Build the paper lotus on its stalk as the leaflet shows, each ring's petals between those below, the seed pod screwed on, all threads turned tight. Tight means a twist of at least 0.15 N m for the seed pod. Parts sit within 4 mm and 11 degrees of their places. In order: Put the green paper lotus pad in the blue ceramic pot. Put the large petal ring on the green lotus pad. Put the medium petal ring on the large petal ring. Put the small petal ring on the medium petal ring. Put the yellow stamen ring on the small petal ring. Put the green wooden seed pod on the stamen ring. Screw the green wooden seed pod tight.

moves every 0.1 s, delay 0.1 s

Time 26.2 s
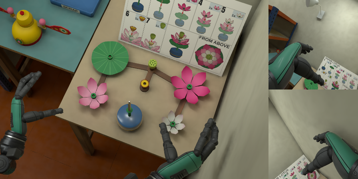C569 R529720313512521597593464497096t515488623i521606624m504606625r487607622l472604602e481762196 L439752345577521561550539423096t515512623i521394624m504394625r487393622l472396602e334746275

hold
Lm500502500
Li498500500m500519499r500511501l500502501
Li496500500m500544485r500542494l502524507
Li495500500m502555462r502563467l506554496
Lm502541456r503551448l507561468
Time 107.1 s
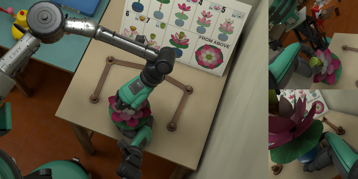C569 R496828349458553574587501549085t516496624i525595626m507596626r490543556l478542551e461786226 L496782351501600500575500566030t516475624i524430625m505431625r490458556l478458551e437721386

L499499501500440500500i500501500
L499499501500439500500t500501500i500501500m501499500r500502503l500500502e449503524
L499500501500439500500t499501500r500502506l501502505
L499500500499440500500t499501500i500499500r500502506l500501503
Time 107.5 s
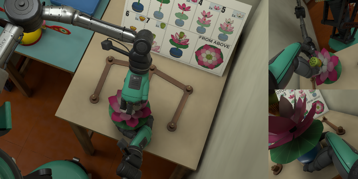C569 R496828349458553574587501549085t516496624i525596626m507596626r490543556l478542551e461786226 L496782352500600501511499599032t516476624i524430625m505429625r490458557l478458552e423722394

L499500500499442499500t499501500r500500502l501502505
L499499499500446499500r500500502
L499499499500451499500r500500502
L500499499500454499500l500500502
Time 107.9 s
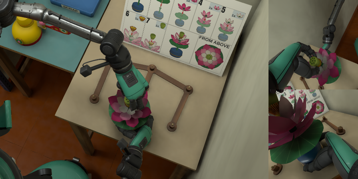C569 R496828349458553574587501549085t516496624i525596626m507596626r490543556l478542551e461786226 L496782352499600500429499570033t515477624i524429625m506429625r490460563l479461558e401726399

L501500499500455499500r500500502
L501499499500454499500r500500502
Rt499524501m499488499 L500499499501453500500
L500500499501450500500
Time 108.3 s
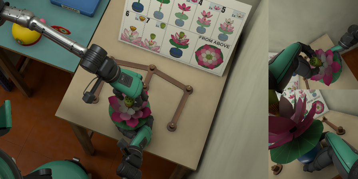C569 R496828349458553574587501549085t516496624i525596626m507596626r490543556l478542551e461786226 L495782351499600499402500521033t515477624i524429625m506429625r490460565l478461559e398727399

L501500500501446500500e538486497
L501499500501442500500
L502499500502440500500e561478483
L501501499501439501500e563477477
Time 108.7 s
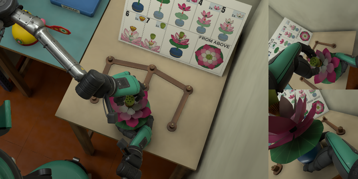C569 R496828349458553574587501549084t516496624i524596626m506595625r490543556l478542551e461785226 L495782351500600498421499439033t515477624i524429625m506429625r490460566l478461559e417721395

L501499499502439501500
L501498500502441502500e552491472
L500500499501445502500t500498500i500502500m500503500e542490472
L500500499501455501500t500496500i500504500m500505500e530483475
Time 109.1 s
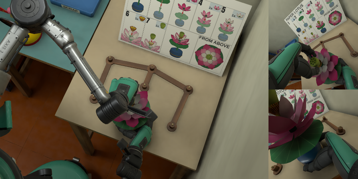C569 R496828349458553574587501549084t516496624i525596626m506595625r490543556l478542551e461786226 L496782351501600499484499401033t515477624i524429625m506429625r490460566l478461559e434717387

L500500499501466501500i500504500
L500498500500481501500t500496500i500504500m500504500e510494490
Li500502500m500503499
Lt501484496i499507498m500509496r500500498l501500498
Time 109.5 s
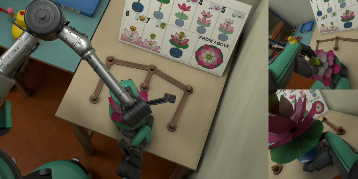C569 R496828349458553574587501549084t516496624i525596626m506595625r490543556l478542551e461786226 L496782351501600500534500406027t515474624i524432625m506432626r490460566l478461559e442713380

Lt503473490i498512496m500514494r500500497
L500500500500502500500t503473490i498513496l501500497
L500500500500511500500t503473490i498513496m500514494r500500497
L500500501500524500500t502474491m500514495r500500497l501500498
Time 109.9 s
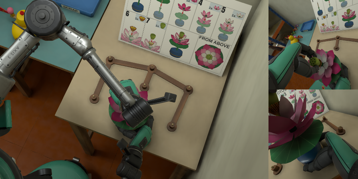C569 R496828349458553574587501549084t516496624i525596626m506595625r490543556l478542551e461786226 L496782351500600500532500405023t515472624i524433625m506433625r490460563l479461557e442712380

L500500501500538500500t502475491l501499498
L500500501500549500500t502477493i498512497m499513496r500499497l500500498e469498521
L499500500500557499500t502479493i499511497m499512496l500500498
Rt497523501i498488501m501489500 L499500500500560499500t502480494i499509498m500510496r500499497l500500498e448508528
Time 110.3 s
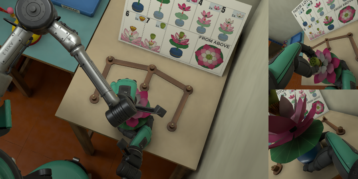C569 R496828349458553574587501549084t516497624i524596626m506596625r490543556l478542551e461786226 L496782351500600500485500401023t515472624i524434625m506434625r490460560l479460555e435712385

L499501500499561500500t501482495i499508498m501509497l500499498
L499500501499560500500t501484495m500508497r500499498
L499500501500558499500t501485496i499507498m500508497l500499499
L500501501500555499500r500499499l500499499
